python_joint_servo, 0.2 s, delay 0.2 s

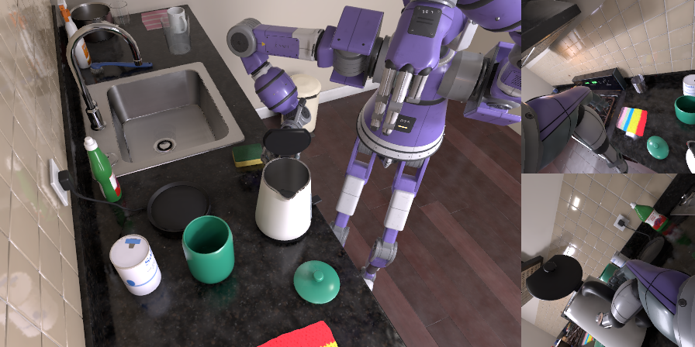R joints 83 92 -147 138 -89 -84 -135, 286 -278 136, 78 62 7, 62 -78 1, 49, tips 16 17 124, 21 80 126, 4 83 125, -12 82 122. L joints 152 -1 -79 51 -92 103 -127, 485 -63 537, 0 0 -100, -100 0 0, 96, tips 15 12 123, 23 -106 124, 6 -106 125, -10 -40 66. Torso joints 490. Camera 986 -66 888, -62 -25 -74, -38 92 0
right.servo_j([1.448, 1.614, -2.569, 2.405, -1.559, -1.475, -2.350])
right.gripper.move(0.049)
right.move_thumb(0.016, 0.017, 0.124)
right.move_index(0.021, 0.080, 0.126)
right.move_middle(0.004, 0.083, 0.125)
right.move_ring(-0.012, 0.082, 0.122)
left.servo_j([2.645, -0.018, -1.378, 0.897, -1.604, 1.790, -2.221])
left.gripper.move(0.096)
left.move_thumb(0.015, 0.012, 0.123)
left.move_index(0.023, -0.106, 0.124)
left.move_middle(0.006, -0.106, 0.125)
left.move_ring(-0.010, -0.040, 0.066)
torso.move(0.490)

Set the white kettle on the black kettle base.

right.servo_j([1.354, 1.502, -2.471, 2.382, -1.511, -1.570, -2.379])
right.gripper.move(0.053)
right.move_thumb(0.015, 0.012, 0.124)
right.move_index(0.021, 0.081, 0.126)
right.move_middle(0.004, 0.081, 0.125)
right.move_ring(-0.012, 0.081, 0.122)
left.servo_j([2.646, -0.018, -1.378, 0.896, -1.603, 1.791, -2.222])
left.move_ring(-0.010, -0.041, 0.066)
